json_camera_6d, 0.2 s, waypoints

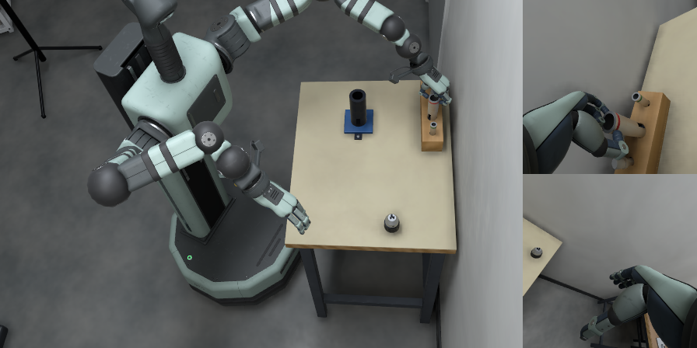R 58 91 1372, 16 51 85, 85 37 -38, 81, tips 13 -10 103, 18 89 104, 3 90 105, -11 90 102. L 505 -214 1780, 17 50 85, -80 -44 42, 20, tips 14 -16 90, 14 -62 91, 5 -36 63, -9 -34 55. Base. Camera 1611, -16 -51 -84
{"right": {"position": [0.058, 0.091, 1.372], "rotation": [0.503, -0.779, 0.373, 0.849, 0.365, -0.382], "gripper": 0.081, "thumb": [0.013, -0.010, 0.103], "index": [0.018, 0.089, 0.104], "middle": [0.003, 0.090, 0.105], "ring": [-0.011, 0.090, 0.102]}, "left": {"position": [0.505, -0.214, 1.780], "rotation": [-0.578, 0.750, -0.322, -0.798, -0.436, 0.416], "gripper": 0.020, "thumb": [0.014, -0.016, 0.090], "index": [0.014, -0.062, 0.091], "middle": [0.005, -0.036, 0.063], "ring": [-0.009, -0.034, 0.055]}, "base": [0.000, 0.000, 0.000]}

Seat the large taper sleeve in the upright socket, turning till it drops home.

{"right": {"position": [0.058, 0.091, 1.373], "rotation": [0.503, -0.779, 0.373, 0.849, 0.365, -0.383], "gripper": 0.081, "thumb": [0.013, -0.010, 0.103], "index": [0.018, 0.089, 0.104], "middle": [0.003, 0.090, 0.105], "ring": [-0.011, 0.090, 0.102]}, "left": {"position": [0.505, -0.214, 1.780], "rotation": [-0.578, 0.750, -0.322, -0.798, -0.436, 0.416], "gripper": 0.017, "thumb": [0.014, -0.017, 0.090], "index": [0.014, -0.057, 0.091], "middle": [0.005, -0.037, 0.063], "ring": [-0.009, -0.034, 0.055]}, "base": [0.000, 0.000, 0.000]}
